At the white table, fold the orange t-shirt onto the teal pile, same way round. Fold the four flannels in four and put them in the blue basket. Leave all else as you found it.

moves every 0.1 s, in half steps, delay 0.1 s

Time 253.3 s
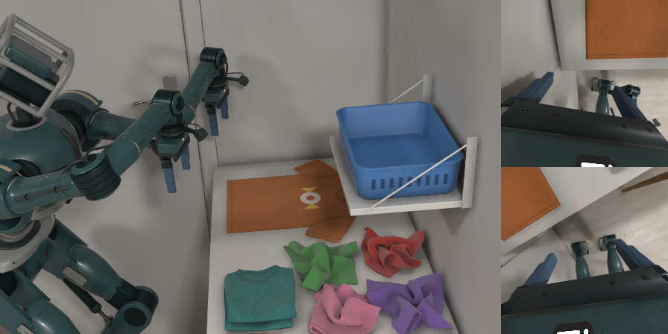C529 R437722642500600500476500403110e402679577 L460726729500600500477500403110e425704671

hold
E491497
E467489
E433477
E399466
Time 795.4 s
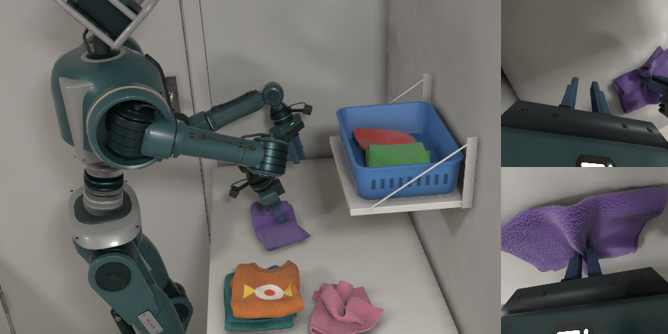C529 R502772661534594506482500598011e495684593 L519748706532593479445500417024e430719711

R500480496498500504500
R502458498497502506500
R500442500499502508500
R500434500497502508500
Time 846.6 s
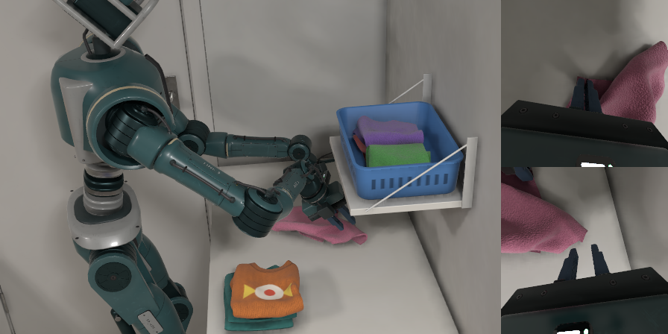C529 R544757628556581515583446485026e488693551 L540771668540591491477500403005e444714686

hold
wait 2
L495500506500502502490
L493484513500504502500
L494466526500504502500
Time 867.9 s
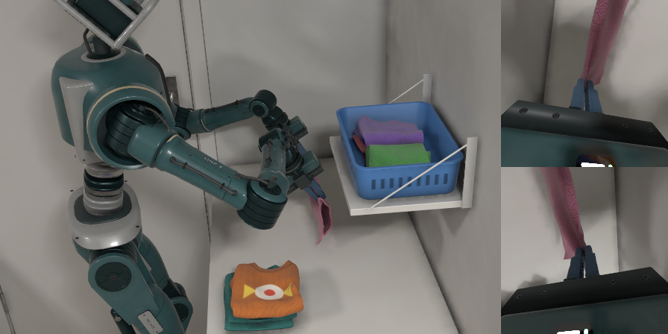C529 R527738632551585516585448506005e491687549 L523737680553585492415552493005e431716716

hold
hold
hold
R492508503498500498500 L492508501502500498500
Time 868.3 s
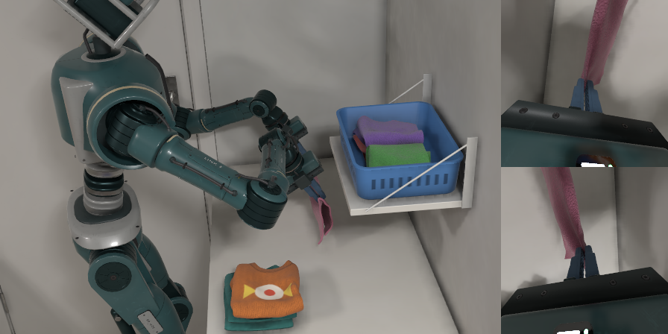C529 R527738632551585516585448506005e491687549 L523737680553585492415552493005e431716716

R482516504496502496500 L482516504504500496500
R467524505495502494500 L467524505506498497500
R457528504495504494500 L458526502506496497500
R450528502494504495500 L452528500506496497500
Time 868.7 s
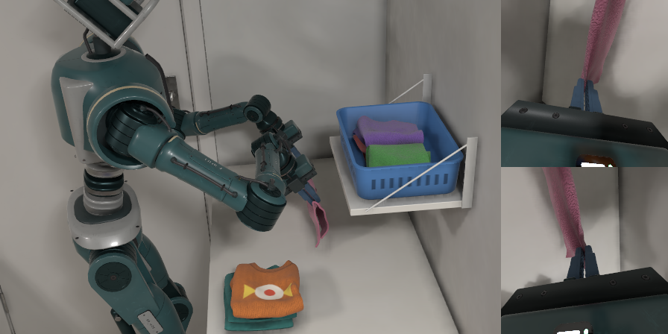C529 R521742633554583513583445507005e489691552 L517741680555584496416554493005e424718718

R446524497494504497490 L448526497506496497500e450520502
R448526495494504497500 L448528495506496497500
R450532496494504495500 L450530496506498497500
R454536498 L454534498506498497500
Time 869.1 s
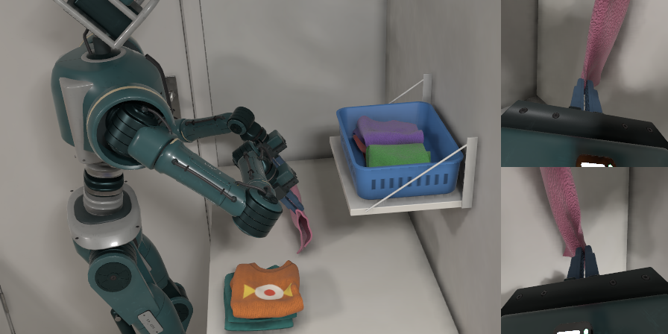C529 R511748633556582508582443507005e487696554 L507747680557582501418557494005e414722718

R456540498496502498500 L456540496504496498500
R458540496496502498500 L458542496504496498500
R458542496496502496500 L458542496504498496500
R458542496 L458540496504498496500
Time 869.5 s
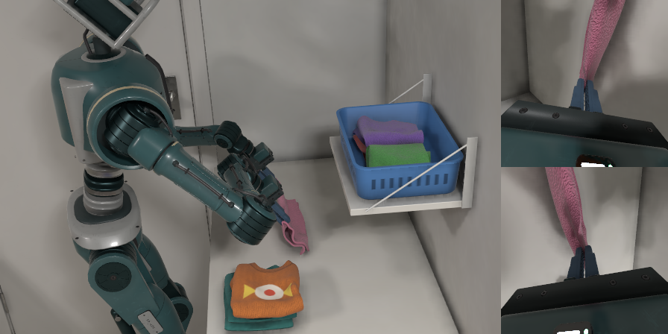C529 R500758632558581505581441507005e483702556 L497757679558581505419558494005e405724719

R458542496498502498500e483520509 L458540496504498498500
R458542496e483520509 L458540498
R460540499e483522509 L458542498502498498500
R464534499 L466534499
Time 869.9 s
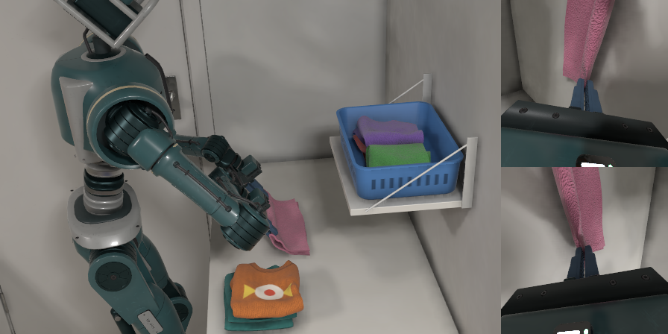C529 R493765631559581504580441507005e479707558 L489764678559581507419559494005e396724719

R476522498 L476522498
R488512499 L488512499
R496504500
hold
